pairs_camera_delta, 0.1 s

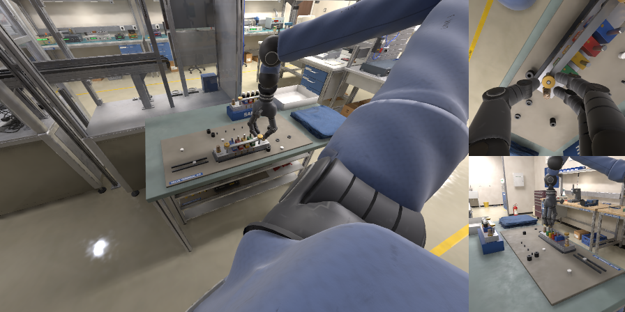R 134 -112 798, 0 72 70, -83 -39 41, 26, tips 0 -25 176, 15 24 178, -15 24 178. Base. Head -48 44. Camera 586, 0 -72 -70

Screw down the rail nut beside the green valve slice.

position x=+1 y=-1 z=+1 rotation rx=-0.2 ry=-17.6 rz=-17.2 grip=+1 thumb thumb_x=+0 thumb_y=+0 thumb_z=+0 index index_x=+0 index_y=+0 index_z=+0 middle middle_x=+0 middle_y=+0 middle_z=+0 | base forward=+0 left=+0 turn_left=+0.0 | head pan=+0.1 tilt=+0.0
